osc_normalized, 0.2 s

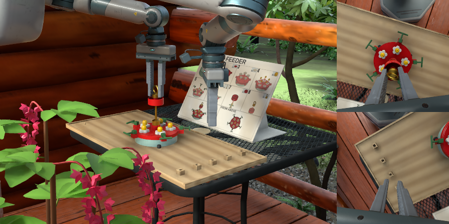R 449 -461 879, 1 0 -100, 85 52 1, 22. L 554 -201 912, -1 0 -100, -4 100 0, 28. Camera -816 -1031 1292, 84 48 -27, 50 -87 0

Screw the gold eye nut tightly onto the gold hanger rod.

[0.000, 0.000, 0.000, 0.000, 0.000, 0.000, 0.66, -0.003, -0.001, 0.000, 0.002, 0.003, 0.004, 0.32]
